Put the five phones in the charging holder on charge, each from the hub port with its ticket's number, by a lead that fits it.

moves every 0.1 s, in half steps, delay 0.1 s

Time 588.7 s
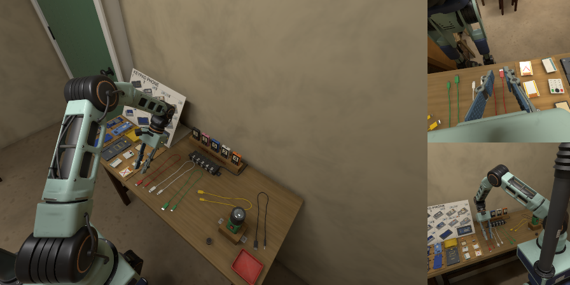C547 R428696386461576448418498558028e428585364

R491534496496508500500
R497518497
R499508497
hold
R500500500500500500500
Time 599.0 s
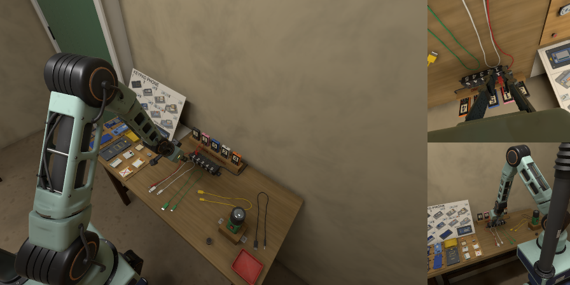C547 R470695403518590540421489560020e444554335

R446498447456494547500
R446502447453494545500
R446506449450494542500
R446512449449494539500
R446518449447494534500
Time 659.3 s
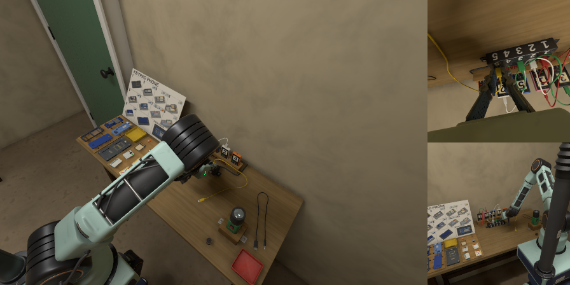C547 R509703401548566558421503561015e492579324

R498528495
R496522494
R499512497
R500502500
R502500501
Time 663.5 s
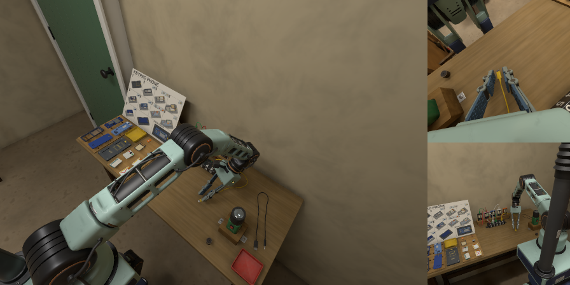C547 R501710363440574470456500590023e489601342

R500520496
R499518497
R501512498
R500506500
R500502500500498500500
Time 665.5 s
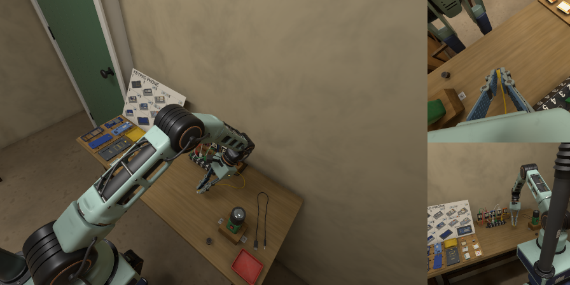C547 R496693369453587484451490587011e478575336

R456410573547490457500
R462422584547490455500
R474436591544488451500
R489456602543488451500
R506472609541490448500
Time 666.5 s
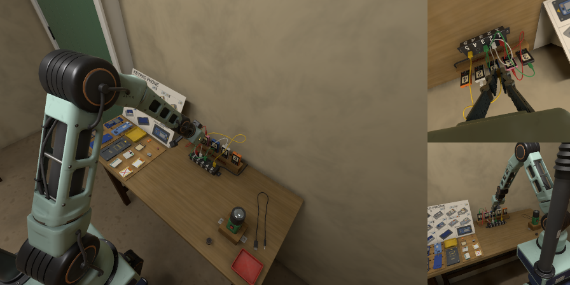C547 R499677420537576553422494562011e444554336

R563526540514498471500
R548518525507500483500
R531512513
R516506504501500498500
R506504500
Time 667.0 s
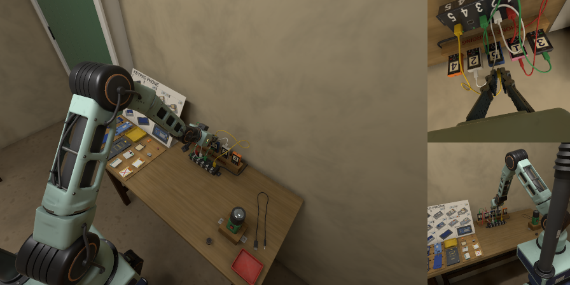C547 R509680426546567559421501561011e445562345

hold
hold
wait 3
R500504500
R500506500
R500508500
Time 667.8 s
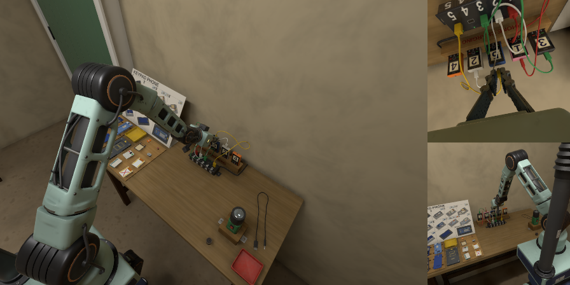C547 R510681426546567559421501561011e446563345

R500508500
R500510500
R500512500
R500514500
R497518497
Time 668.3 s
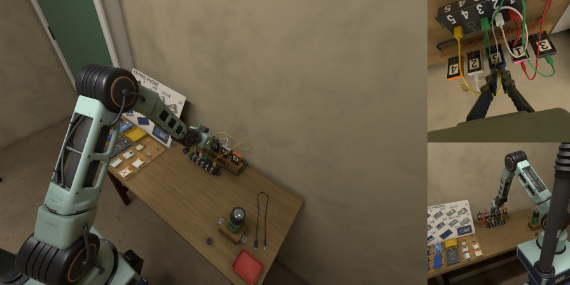C547 R510683426546566559421501561011e447564347

R496526494
R496532494
R497534497
R497532497
R499522497
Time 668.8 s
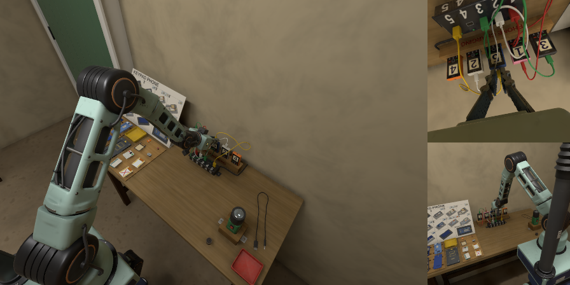C547 R510684426547563561421500561011e447565347

R500514500
R500512500
hold
hold
hold
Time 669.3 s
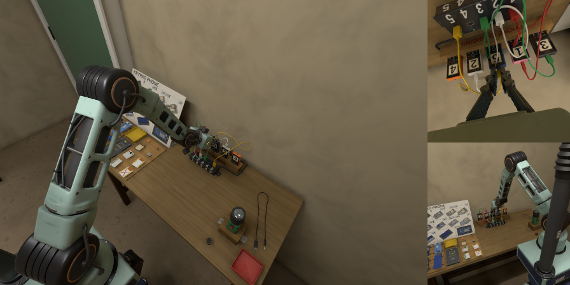C547 R510684426546565560421501561011e447565347

R500510500
R500508500
R498504499497500501500
R499500497501500498500
R499494497503500497500
R500490500504500495500
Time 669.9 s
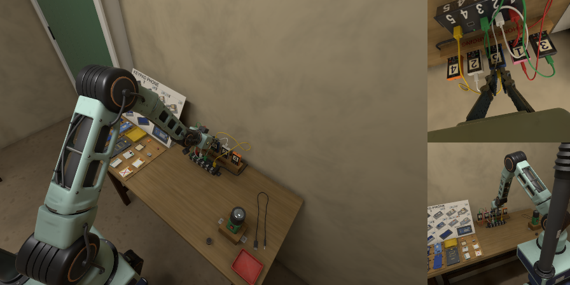C547 R510683426547565560421501561011e446564346

R500490500504500495500
R498496499503500497500
R500498500503500497500
R500500500503500499500
hold
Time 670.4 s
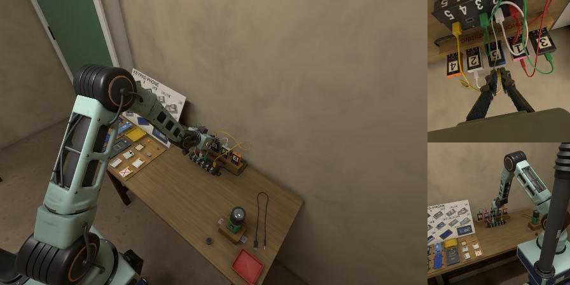C547 R510682426549561562421501561011e445564347

R500500500
hold
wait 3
R499504502
R497508501
R497512501
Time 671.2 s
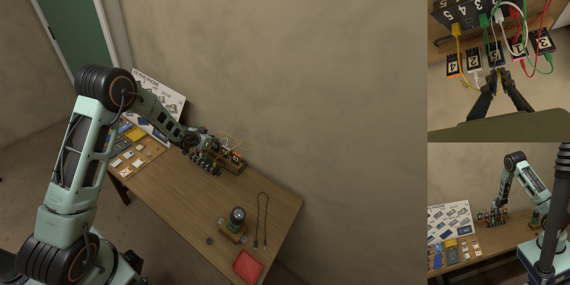C547 R509683426549561562421501561011e445565347

R498512499
R500508500
R500508500
hold
hold
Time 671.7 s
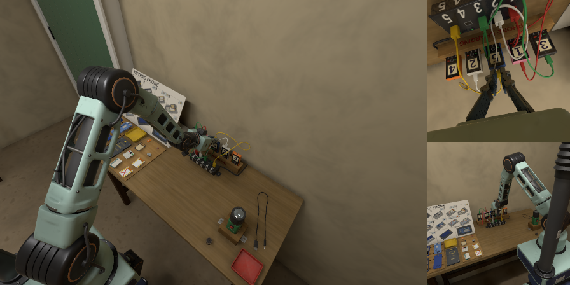C547 R509684427549561563421501561011e446566348

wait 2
R501506498
R501504498
R501502498
R500500500497506501500
R499496502497516501500
R497494503498524504500
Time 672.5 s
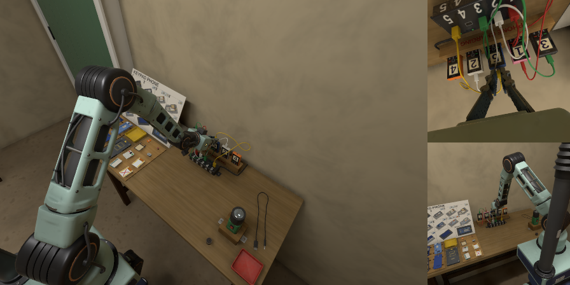C547 R509684426552562559424501565011e442566349

R497492503498530504500
R498494504497532503500
R496496505497532501500
R496498505500526500500
R495494507501518498500
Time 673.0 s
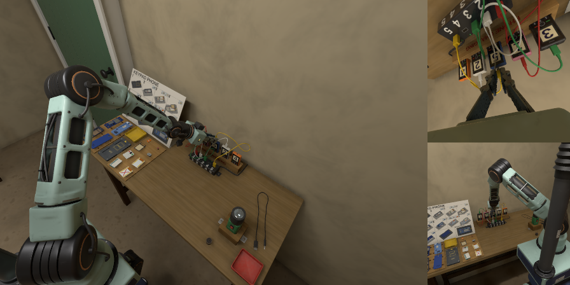C547 R509682427564565542445500583011e416575358

R498496504501510498500
R498498504
hold
R503500499
hold
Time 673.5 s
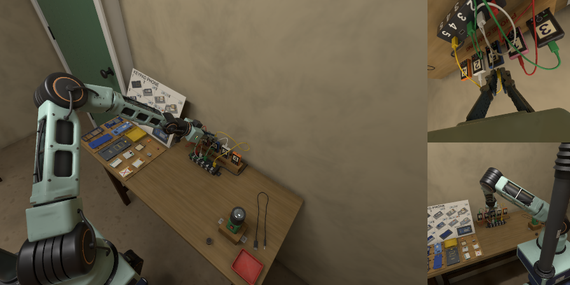C547 R509682428566564539448501586011e408580360

hold
hold
R503504499
R505508498
R504510500
R500512500
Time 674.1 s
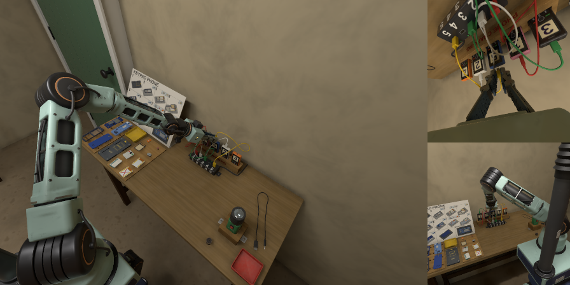C547 R509683428566564539449501586011e410580360

R500510500
R501508498
R501508498
hold
hold
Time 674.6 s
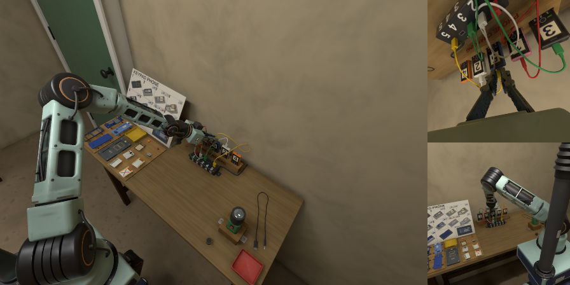C547 R509684428566563540448500586011e411580360

R499514497
R497520497
R495526496
R495528496
R495526496
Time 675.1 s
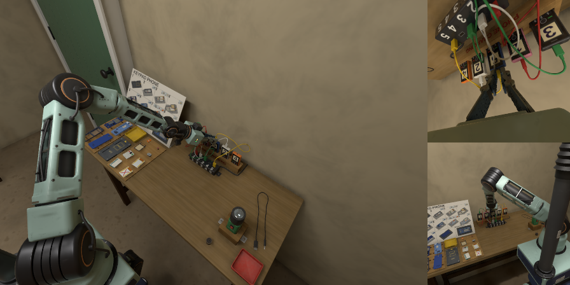C547 R509685428567562541448500586011e412581361

hold
R501514498
R503504499
R502504501
R502504501
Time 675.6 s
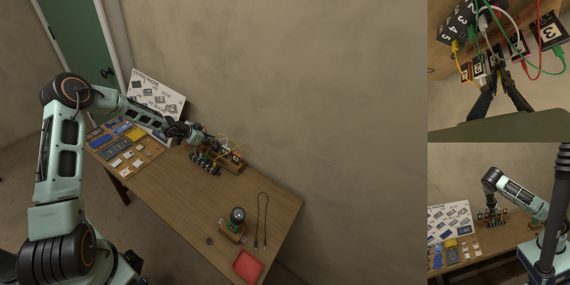C547 R509685428566564540448500586011e412581360

hold
hold
R501502498
R500500500500500500510
R500500500500500500507
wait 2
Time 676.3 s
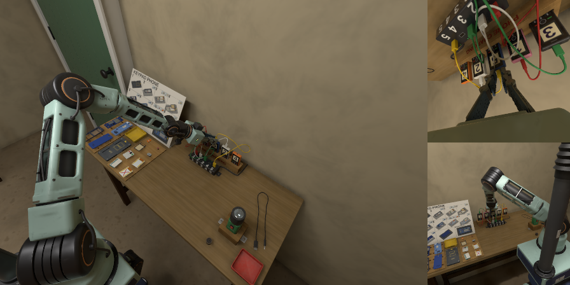C547 R509685428566564540448500586018e412580360

R501504498498498499500
R505504493497484501500
R507504490497468503500
R508504492496458505500
R505502493496454505482
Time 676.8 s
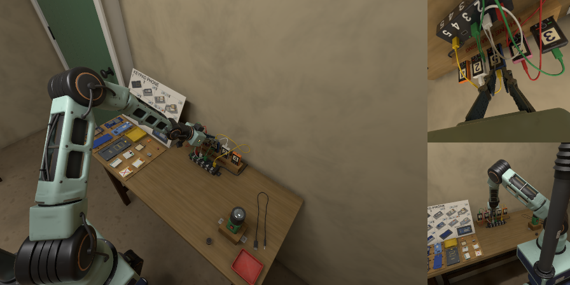C547 R510685426556565551432501573018e436568352

R503496499497464503500
R502492501499482502500
hold
hold
hold
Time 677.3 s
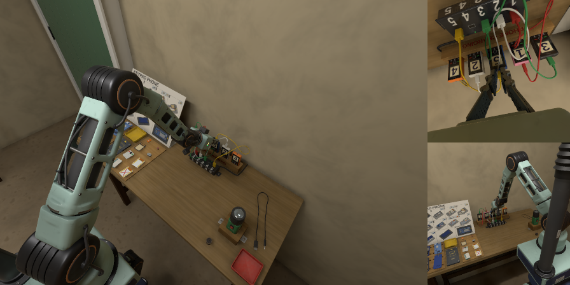C547 R510685426546567559421500561011e449564346

hold
hold
R499504497
R497510497
R497514497
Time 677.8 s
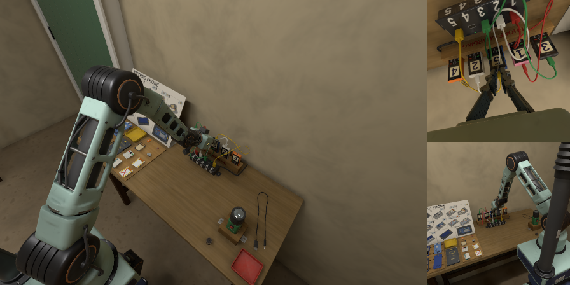C547 R510685426546566559421500561011e450565346

R498516495
R498518495
R499514497
R501506498
R502496501
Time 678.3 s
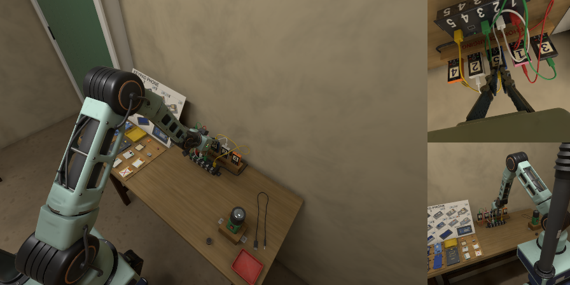C547 R510685426546566560421500561011e450565346

R504496502
hold
R500498500
hold
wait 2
R500500500500500500510
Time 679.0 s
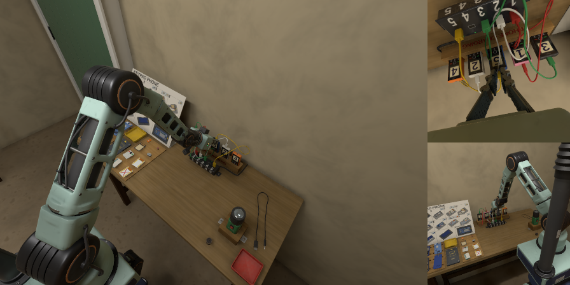C547 R510685426546567559421500561011e449564346

R500500500500500500505
hold
hold
R497500497
R490498487
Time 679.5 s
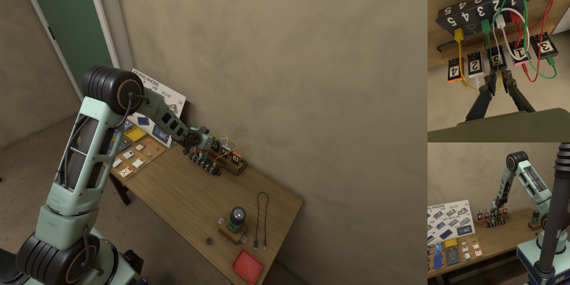C547 R510685426546567559421500561016e449564345

R479496474
R468494458
R474494439
R496496416
R526500402
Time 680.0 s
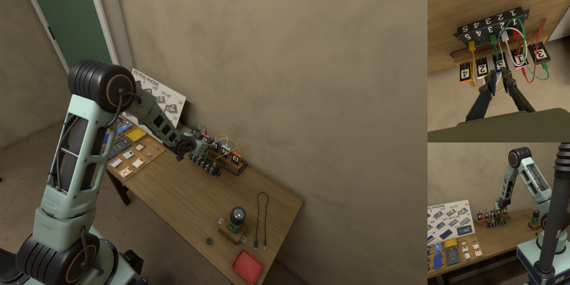C547 R505683411546567559421500561016e449558339

R549504399
R564508399497500501500
R569510399494500500500
R567508402481498499504
R565506408461498499500
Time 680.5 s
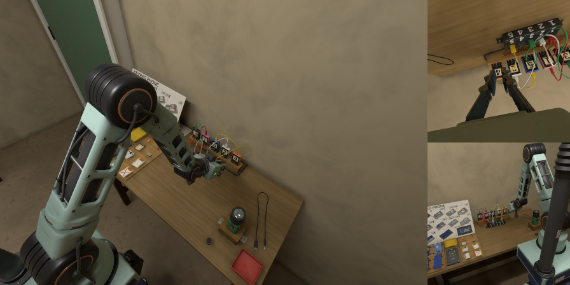C547 R520685384545570555420504560016e462554326

R568506407444498500505
R565508412432498506500
R564510414425498512500
R565510412424496520500
R569512410427496528504
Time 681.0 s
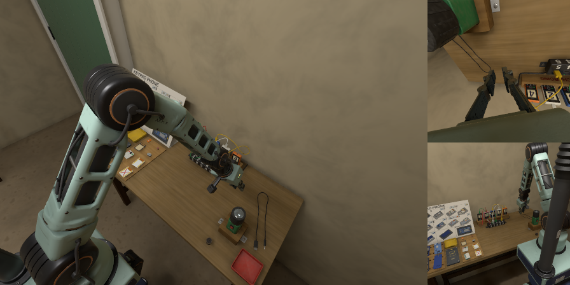C547 R539688359537593504417532545021e464556326

R567516409432496537500
R562522411440494544500
R556526413447492549500
R548532407456490549503
R534540408466492544500
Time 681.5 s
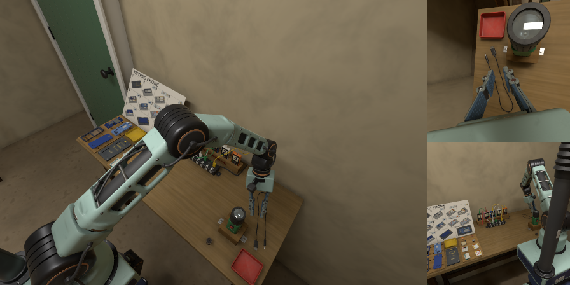C547 R556694334501589454404513524028e491583330

R518548416475494533500
R496554444487496516500
R481552468495498507500
R486536487
R495524496
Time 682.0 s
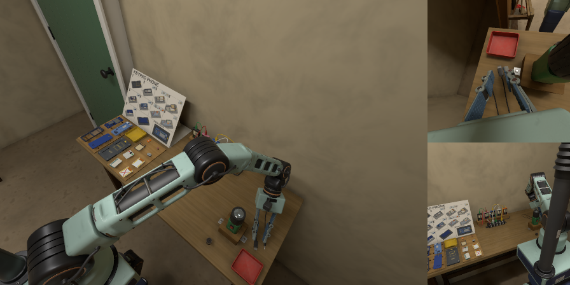C547 R556706320487582444402499521028e499599328

hold
R500502500
hold
hold
hold
R500504500
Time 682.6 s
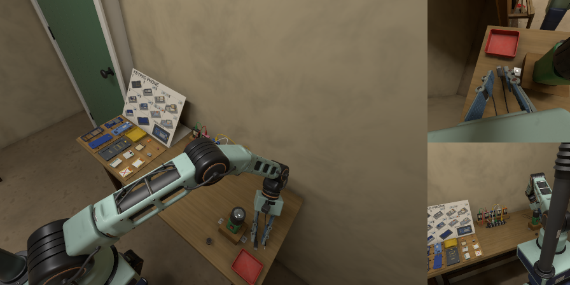C547 R556708320488582444402500521028e499599328

R501510498
R500518496
R498524495
R498520495
R499514497
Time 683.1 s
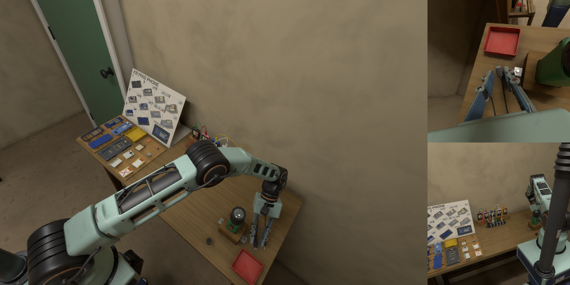C547 R556713319488582444402500521028e500602328

hold
hold
R500504500500500500500
R500504500500500500472
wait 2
R500502500
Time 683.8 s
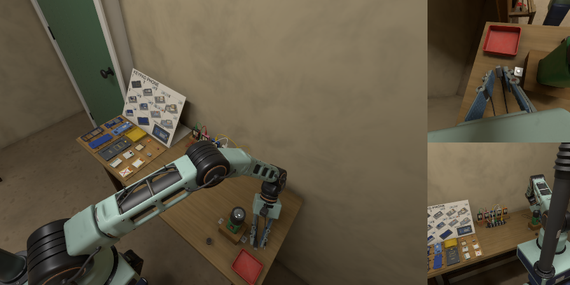C547 R556713319488582444402500521017e500602329

hold
hold
hold
hold
R499492502
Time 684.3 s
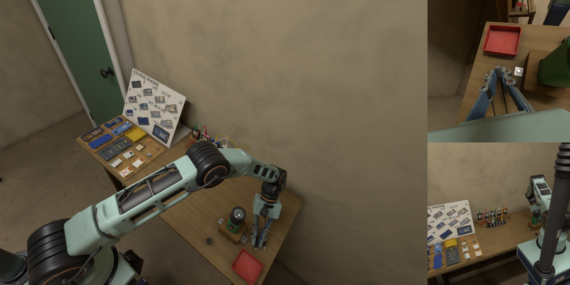C547 R556713318488582444402500521015e500603329

R501478503
R511460511503500497500
R516448524507502494500
R514438549514504488500
R505438576520504483500
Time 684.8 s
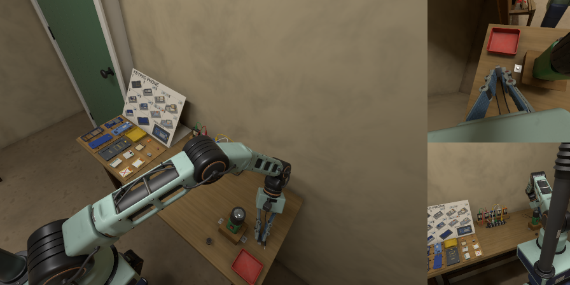C547 R559700327493587451403505523015e498594328

R484442593530504476500
R464452600538508471500
R448462597543510470500
R441470594545510471500
R432478595547510472500
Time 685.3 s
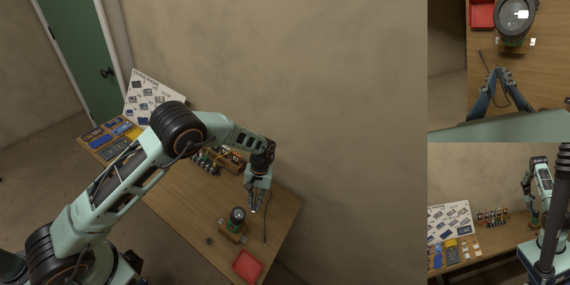C547 R546689354517598487409521535015e480567325

R427482591548508475500
R426488588549508477500
R424494587551508478500
R424500587550508480500
R421504588552508481500
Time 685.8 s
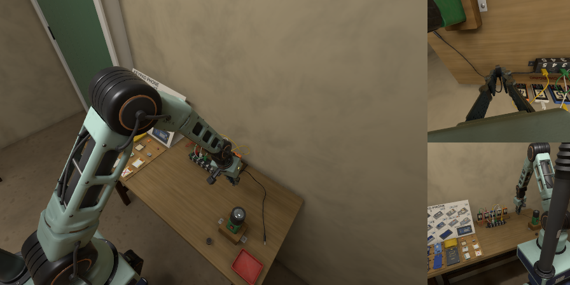C547 R527687376536590525416520551015e461553325

R421508588553506483500
R422514587552504485500
R427522586547504485500
R433530580540502489500
R452538567530500491500
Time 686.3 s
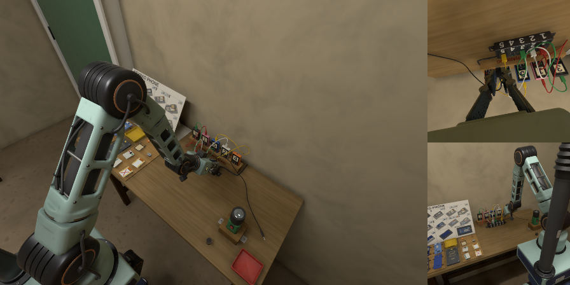C547 R506692399549565558420505560015e453562341

R473540547519500495500
R491534531510500498500
R500522515
R502510505
R502504501
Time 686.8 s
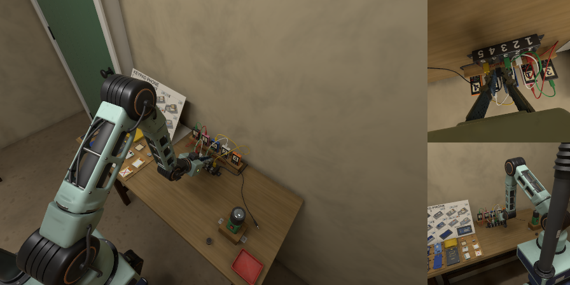C547 R502699406550558564421502561015e455572350

hold
hold
hold
hold
hold
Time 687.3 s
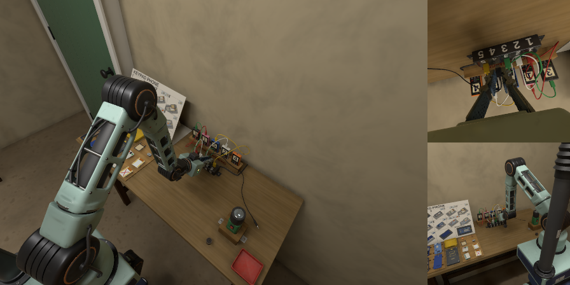C547 R502700406550558564421502561015e455572350

hold
hold
hold
hold
R503504499
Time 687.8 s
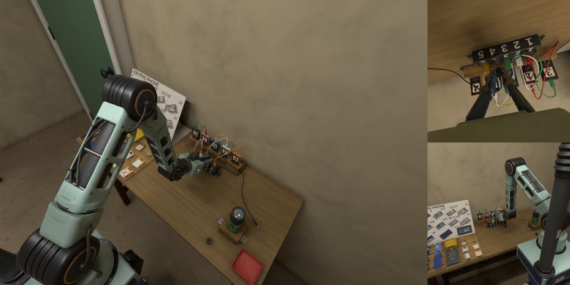C547 R502700406550558564421502561015e455572350

R503508499
R503510499
R500510500
R500510500
R500510500
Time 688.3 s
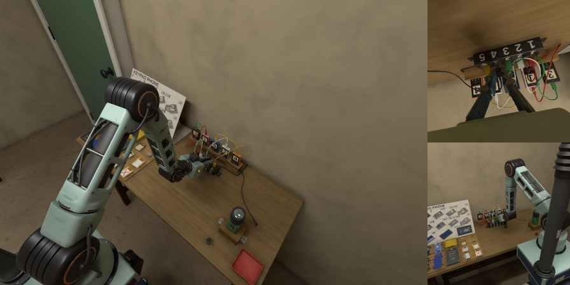C547 R503702406550558564421502561015e456574352

R500512500
R500516500
R499520497
R497526497499500502500
R497530497
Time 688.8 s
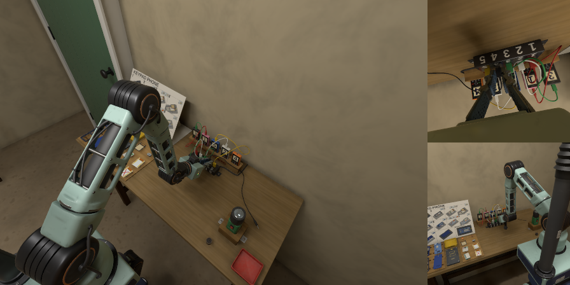C547 R503704406551556565421501561015e457577353

R497534497
hold
hold
R499512497
R500502500
